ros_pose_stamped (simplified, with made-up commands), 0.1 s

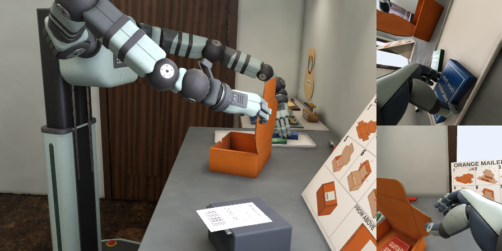R 588 -182 201, 3 82 -56, 100 1 8, 36, tips 12 15 104, 17 64 105, 3 64 105, -11 64 102. L 625 329 20, 28 3 -96, -10 99 0, 65, tips 13 0 104, 17 -77 105, 4 -78 105, -10 -78 102. Base. Camera 736 -1059 390, -33 91 -25, 94 34 1
right_pose: {position: {x: 0.5879, y: -0.1815, z: 0.2013}, orientation: {x: -0.610, y: -0.641, z: -0.351, w: 0.307}}
right_gripper: {position: 0.0358}
right_thumb: {thumb_x: 0.0122, thumb_y: 0.0154, thumb_z: 0.1039}
right_index: {index_x: 0.0175, index_y: 0.0636, index_z: 0.1052}
right_middle: {middle_x: 0.0032, middle_y: 0.0641, middle_z: 0.1050}
right_ring: {ring_x: -0.0106, ring_y: 0.0640, ring_z: 0.1021}
left_pose: {position: {x: 0.6254, y: 0.3291, z: 0.0201}, orientation: {x: -0.052, y: 0.989, z: 0.005, w: 0.140}}
left_gripper: {position: 0.0648}
left_thumb: {thumb_x: 0.0128, thumb_y: -0.0003, thumb_z: 0.1045}
left_index: {index_x: 0.0174, index_y: -0.0773, index_z: 0.1050}
left_middle: {middle_x: 0.0038, middle_y: -0.0782, middle_z: 0.1050}
left_ring: {ring_x: -0.0103, ring_y: -0.0782, ring_z: 0.1021}
base: {forward: 0.0000, left: 0.0000, turn_left: 0.000}

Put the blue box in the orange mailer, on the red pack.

right_pose: {position: {x: 0.5877, y: -0.1814, z: 0.2014}, orientation: {x: -0.609, y: -0.641, z: -0.351, w: 0.307}}
right_thumb: {thumb_x: 0.0123, thumb_y: 0.0152, thumb_z: 0.1040}
right_middle: {middle_x: 0.0035, middle_y: 0.0633, middle_z: 0.1049}
right_ring: {ring_x: -0.0106, ring_y: 0.0641, ring_z: 0.1021}
left_pose: {position: {x: 0.6254, y: 0.3295, z: 0.0198}, orientation: {x: -0.052, y: 0.989, z: 0.006, w: 0.140}}
left_gripper: {position: 0.0582}
left_thumb: {thumb_x: 0.0129, thumb_y: -0.0015, thumb_z: 0.1045}
left_index: {index_x: 0.0174, index_y: -0.0711, index_z: 0.1050}
left_middle: {middle_x: 0.0038, middle_y: -0.0711, middle_z: 0.1050}
left_ring: {ring_x: -0.0103, ring_y: -0.0711, ring_z: 0.1021}
base: {forward: 0.0000, left: 0.0001, turn_left: 0.000}
